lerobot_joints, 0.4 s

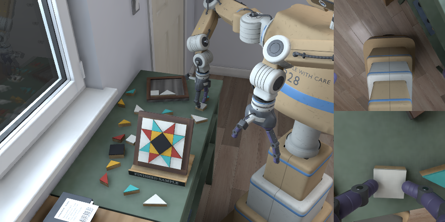R joints 83 116 -125 133 -55 -25 -98, 68 -482 850, 0 0 -100, -96 -26 0, 28, tips 0 -22 146, 0 23 146. L joints 122 -13 -107 81 -71 34 -85, 347 -11 1073, 0 0 -100, 0 -100 0, 126, tips 0 75 146, 0 -74 147. Torso joints 556. Base. Camera 985 342 1730, -52 -61 -60, -75 66 -3
{"right_j1.pos": 83.4, "right_j2.pos": 116.4, "right_j3.pos": -125.4, "right_j4.pos": 133.1, "right_j5.pos": -54.7, "right_j6.pos": -24.6, "right_j7.pos": -97.6, "right_grip.pos": 22, "right_thumb_x.pos": 0.0, "right_thumb_y.pos": -21.6, "right_thumb_z.pos": 146.0, "right_index_x.pos": 0.0, "right_index_y.pos": 23.0, "right_index_z.pos": 146.4, "left_j1.pos": 121.9, "left_j2.pos": -13.0, "left_j3.pos": -106.5, "left_j4.pos": 81.0, "left_j5.pos": -70.8, "left_j6.pos": 33.7, "left_j7.pos": -84.6, "left_grip.pos": 100, "left_thumb_x.pos": 0.0, "left_thumb_y.pos": 74.6, "left_thumb_z.pos": 146.0, "left_index_x.pos": 0.0, "left_index_y.pos": -74.0, "left_index_z.pos": 146.6, "t1.pos": 555.6, "forward.pos": 0.0, "left.pos": 0.0, "turn_left.pos": 0.0}

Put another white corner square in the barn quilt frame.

{"right_j1.pos": 83.3, "right_j2.pos": 116.5, "right_j3.pos": -125.2, "right_j4.pos": 133.3, "right_j5.pos": -54.8, "right_j6.pos": -24.6, "right_j7.pos": -97.5, "right_grip.pos": 7, "right_thumb_x.pos": 0.0, "right_thumb_y.pos": -4.4, "right_thumb_z.pos": 140.4, "right_index_x.pos": 0.0, "right_index_y.pos": 1.8, "right_index_z.pos": 138.9, "left_j1.pos": 121.9, "left_j2.pos": -13.1, "left_j3.pos": -106.6, "left_j4.pos": 81.0, "left_j5.pos": -70.8, "left_j6.pos": 33.7, "left_j7.pos": -84.6, "left_grip.pos": 100, "left_thumb_x.pos": 0.0, "left_thumb_y.pos": 74.6, "left_thumb_z.pos": 146.0, "left_index_x.pos": 0.0, "left_index_y.pos": -74.0, "left_index_z.pos": 146.6, "t1.pos": 555.5, "forward.pos": 0.0, "left.pos": 0.0, "turn_left.pos": 0.0}
